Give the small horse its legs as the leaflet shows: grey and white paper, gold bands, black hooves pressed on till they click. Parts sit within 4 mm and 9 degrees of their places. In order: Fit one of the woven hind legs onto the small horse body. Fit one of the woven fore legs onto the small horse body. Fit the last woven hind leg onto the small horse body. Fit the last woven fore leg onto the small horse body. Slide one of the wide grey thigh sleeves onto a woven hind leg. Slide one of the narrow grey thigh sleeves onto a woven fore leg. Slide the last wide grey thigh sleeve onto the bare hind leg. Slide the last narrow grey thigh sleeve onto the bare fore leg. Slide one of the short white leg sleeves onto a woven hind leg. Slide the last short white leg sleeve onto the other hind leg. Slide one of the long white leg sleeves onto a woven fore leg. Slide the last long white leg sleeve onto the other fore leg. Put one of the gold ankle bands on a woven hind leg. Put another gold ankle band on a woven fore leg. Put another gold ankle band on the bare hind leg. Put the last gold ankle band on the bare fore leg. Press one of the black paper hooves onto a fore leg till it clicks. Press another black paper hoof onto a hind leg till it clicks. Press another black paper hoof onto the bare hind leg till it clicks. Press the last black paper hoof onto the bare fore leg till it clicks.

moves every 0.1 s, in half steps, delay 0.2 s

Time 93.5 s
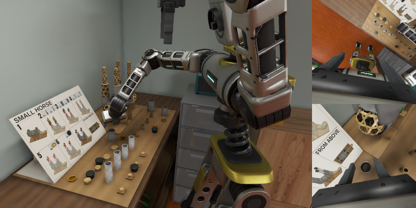C523 R444640499469579553586500550055e497556518 L507520406500600500495500600110e535486343

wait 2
R502518499500500500497
R502538499
R500548500500500500497
R499546498
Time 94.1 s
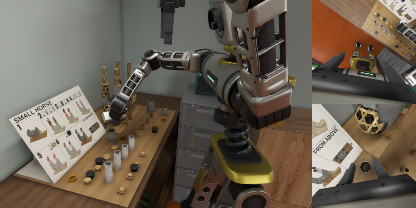C523 R445644499469579553586500550052e497558517 L507520406500600500495500600110e535487343

R501538498500500500497
R500526500
R500512500
hold
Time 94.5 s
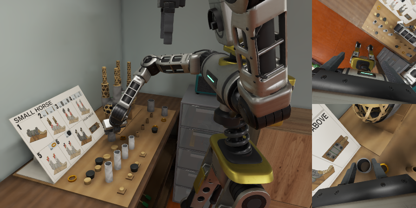C523 R445652499469579553586500550046e496563514 L507520406500600500495500600110e535487343

R500500500
R500500500500500500497
hold
R500500500500500500497
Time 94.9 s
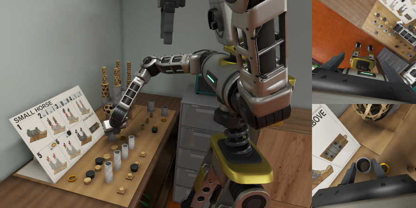C523 R445653499469579553586500550043e496564514 L507520406500600500495500600110e535487343

hold
R500500500500500500497
hold
hold
R500500500500500500497
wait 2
R500478500
R501456502
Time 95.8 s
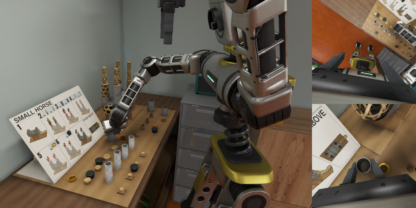C523 R445653499469579553586500550040e496564514 L507520406500600500495500600110e535487343

R505432503500502500500e506458521
R512416507500504500500e510446526
R522404512500508500500
R533402519500510500500
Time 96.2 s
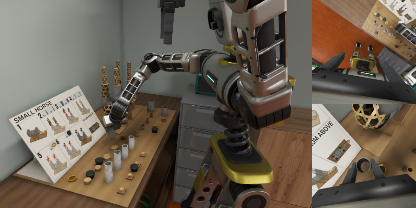C523 R446641499469579554587500550040e498555519 L507520406500600500495500600110e535486343

R539400524500512500500
R540402530500514500500
R542404535500514500500
R543406539501514498500e548458540
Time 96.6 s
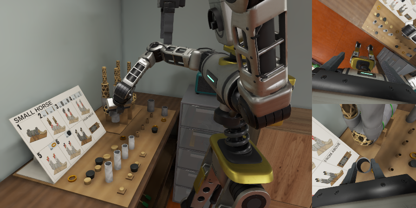C523 R453620504473579555590501543040e506545529 L507520406500600500495500600110e535486343

R544408543501516498500
R542410548502518499500
R539412553500518500500
R536412558500518500500
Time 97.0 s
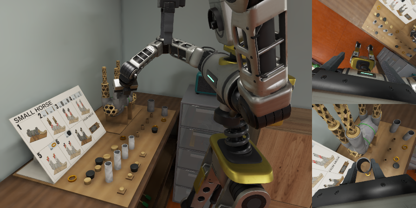C523 R462599512480579558594500533040e517538538 L507520406500600500495500600110e535486343

R532414564502516499500
R527418569501516498500
R521424575499516498500
R513428584500516500500e540492515
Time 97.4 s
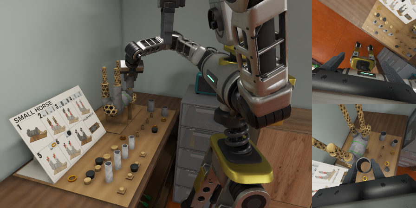C523 R470580525487579560598500521040e529536545 L507520406500600500495500600110e535486343

R504436589502516499500e532484509
R494444592502514499500e520488504
R483456597502514499500e509494502
R473466598502512499500e497490497
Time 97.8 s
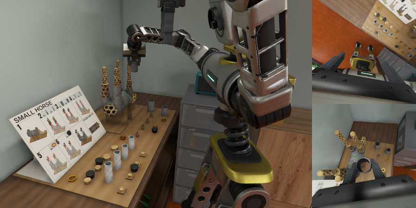C523 R472565544494579561600500510040e537535547 L508520406500600500495500600110e535486343

R463480593502510501500e485486492
R458490584502508501500e478486488
R466502560e480490489
R475508535
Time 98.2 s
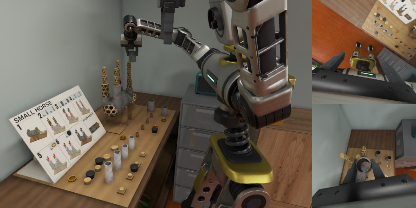C523 R466559564500580561600500501040e534532546 L507520406500600500495500600110e535486343

R486506515
hold
hold
hold
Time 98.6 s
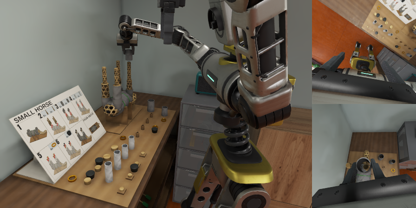C523 R462560571500579561600500500040e532531545 L507520406500600500495500600110e535486343

hold
R498510501
R498518501
R501524502
R500526500
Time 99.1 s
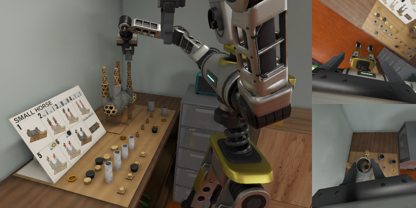C523 R461561571500579561600500500040e532532545 L507520406500600500495500600110e535486343

R500532500
R500538500
R500550500
R500562500
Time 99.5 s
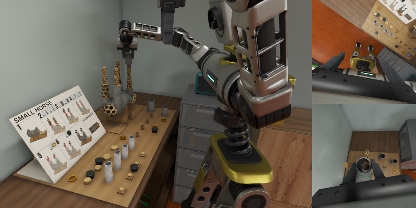C523 R462568572500579562600500500040e533535546 L507520406500600500495500600110e535486343

R500570500
R500574500
R500576500
R500576500
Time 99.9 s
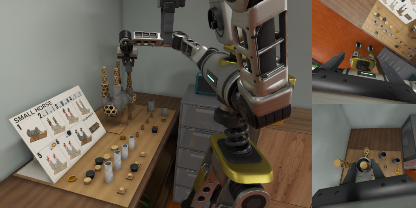C523 R461581571500579562600500500040e533539547 L507520406500600500495500600110e535486343

R500574500
R499570498
R499556498
R500540500
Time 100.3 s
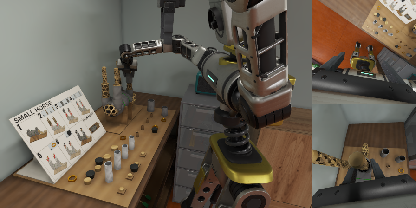C523 R462598572500579562600500500040e532543547 L507520406500600500495500600110e535486343

R500520500
hold
R500500500
hold
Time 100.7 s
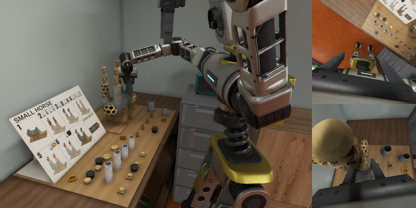C523 R461605571500579562600500500040e531544546 L507520406500600500495500600110e535486343

hold
hold
hold
R502500501
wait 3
R500500500500500500515
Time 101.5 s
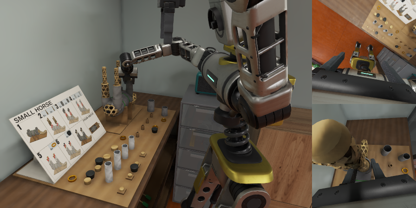C523 R462605572500579561600500500040e531544547 L507520406500600500495500600110e535486343

hold
hold
hold
R499496490
R502492472
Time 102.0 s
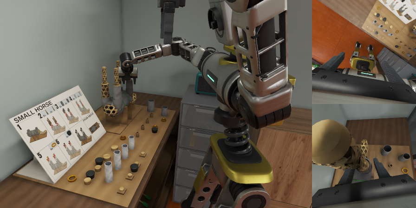C523 R462605572500579561600500500055e531544547 L507520406500600500495500600110e535486343

R509490453500502500500
R522490441498508501500
R535498443498510501500
R547510457498510501500
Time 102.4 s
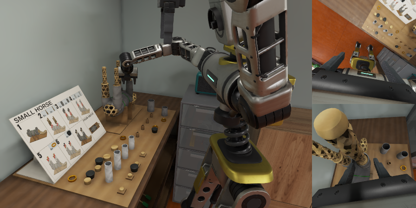C523 R463604564501579561600500499055e531544547 L507520406500600500495500600110e535486343

R559526480496510501500
R567540507494512500500
R569550529494514500500
R564554547496516499500
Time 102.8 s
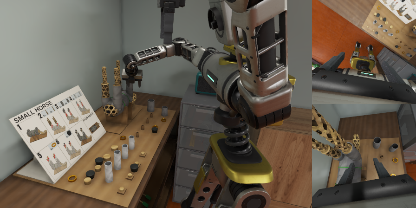C523 R474607557504580560600501491055e539547550 L507520406500600500495500600110e535486343

R556554562496516499508
R549554573494518500500
R542552577494516502500
R534552579496514501500
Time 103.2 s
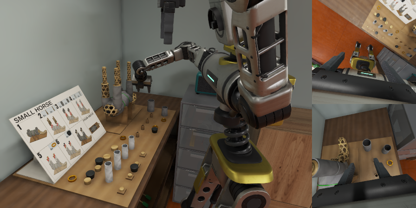C523 R488619568512583555598500479063e549551552 L507520406500600500495500600110e535486343

R526548580496514501500
R519544576498512501500
R512536561498506501500
R506526540498502501500
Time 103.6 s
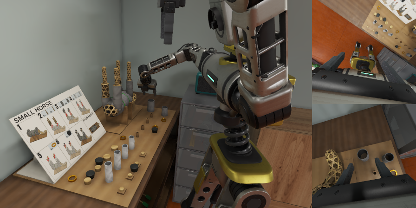C523 R495630586517585551595500468063e549552552 L507520406500600500495500600110e535486343

R502516520
R500506506
hold
R500500500
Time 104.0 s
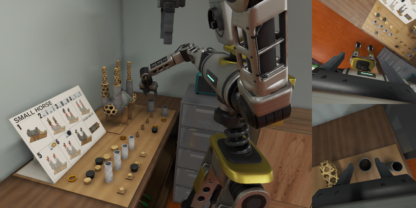C523 R496635594518585549594500466063e547552551 L507520406500600500495500600110e535486343

hold
hold
R500520500500500500497
R501540502
R501548502500500500497
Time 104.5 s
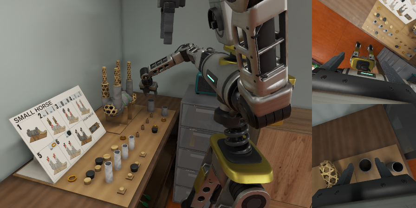C523 R496635594518585550594500466063e546552551 L507520406500600500495500600110e535486343

R500546500e477516492
R500536500500500500497e486520494
R500526500
R500514500
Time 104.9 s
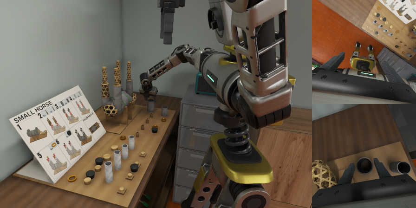C523 R496646594518585550594500466054e541555550 L507520406500600500495500600110e535486343

hold
hold
R500498500500500500497
hold
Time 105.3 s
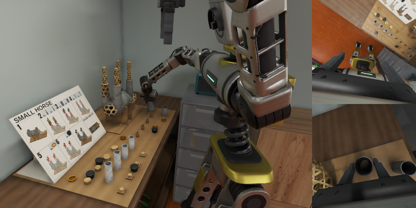C523 R496648594518585550594500466054e540556550 L507520406500600500495500600110e535486343

R500500500500500500497
hold
R500500500500500500497
hold
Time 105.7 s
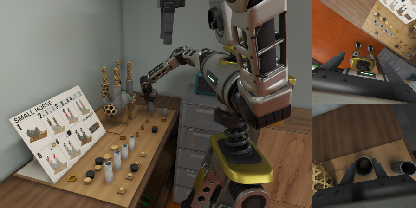C523 R496648594518585550594500466048e540556550 L507520406500600500495500600110e535486343

R500500500500500500497
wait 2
R500480500500500500497
R500456500
R499432498
R498416494
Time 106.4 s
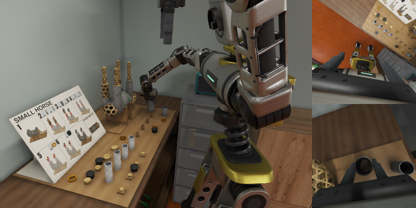C523 R496643594518585549594500466047e543555550 L507520406500600500495500600110e535486343

R496404487500498500500
R494396481500496500500
R490394474
R486396469502498499500
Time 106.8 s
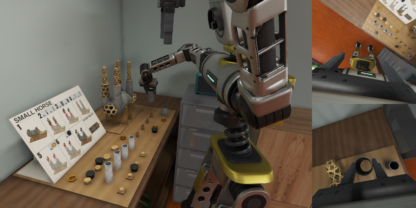C523 R495623591517585550595500467047e553552552 L507520406500600500495500600110e535486343

R482400461501496498500
R481402458499496498500
R475404453500496500500
R472408448500496500500
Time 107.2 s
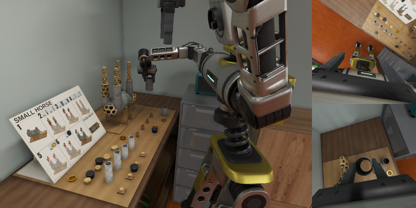C523 R492601583516585550595500470047e555551552 L507520406500600500495500600110e535486343

R467412445499496498500
R466418448499496498500
R471442461500496500500
R480466475e475482495 Le499500498
